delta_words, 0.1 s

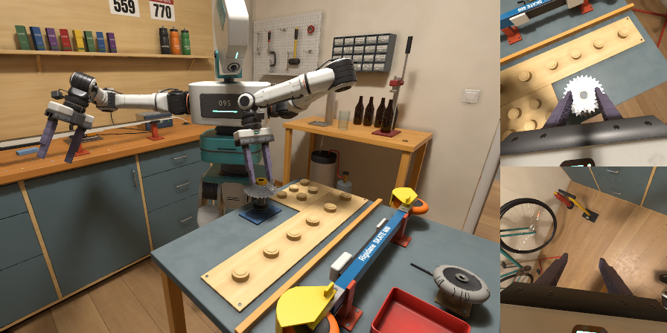R -633 279 811, -32 87 -39, 31 48 82, 77. L 37 354 808, 17 91 -38, -88 -3 -48, 55. Base. Camera 481, 0 36 93, 100 0 0

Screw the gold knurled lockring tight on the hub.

R right 0 L near 1 tipaway 6 ccw 11 tipleft 7
